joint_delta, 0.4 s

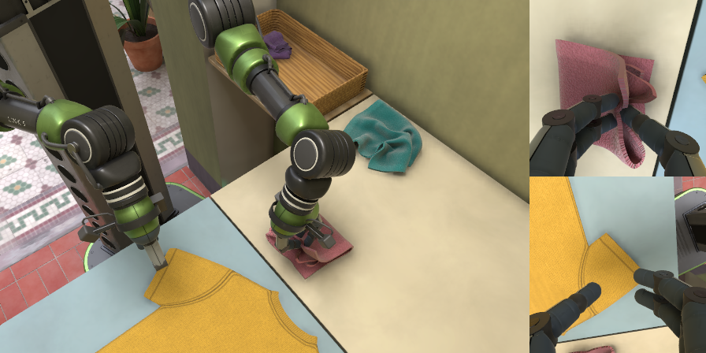R joints -7 -30 128 -23 -64 -144, 331 -228 113, 0 0 -100, -91 42 0, 33, tips 0 -26 145, 12 24 147, -12 24 146. L joints -28 20 69 28 -85 98, 521 -41 55, 7 19 -98, -31 -93 -20, 0, tips 0 10 147, 12 -7 148, -12 -6 148. Torso joints 746. Base. Camera 683 -412 776, -33 51 -79, 84 54 0

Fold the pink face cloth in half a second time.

R500500500500500500499t500500500i500500500m500500500 L513493564431437521500t500483492i500513494m500513494 B500500500
